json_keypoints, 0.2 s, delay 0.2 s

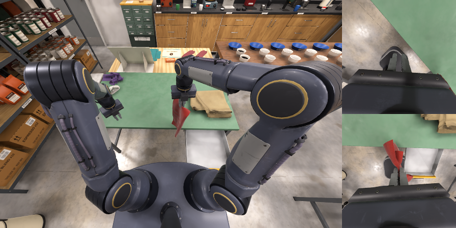R 433 -56 1120, 0 0 -100, 10 -100 0, 5. L 442 335 982, 0 -1 -100, 66 -75 0, 12. Base. Head 0 55. Camera 46 1 1590, 57 0 -82, 0 -100 0
{"right": {"points": [433.1, -55.9, 1240.5, 431.9, -44.2, 1120.4, 434.3, -68.6, 1120.5]}, "left": {"points": [442.3, 335.8, 1101.6, 452.8, 323.1, 981.6, 431.4, 347.3, 981.5]}, "base": [0.0, 0.0, 0.000], "head": [0.000, 0.960]}

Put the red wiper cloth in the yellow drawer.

{"right": {"points": [386.9, -93.7, 1217.5, 387.0, -84.0, 1097.5, 387.6, -104.0, 1097.5]}, "left": {"points": [442.1, 335.3, 1101.7, 452.7, 322.8, 981.8, 431.3, 347.1, 981.7]}}
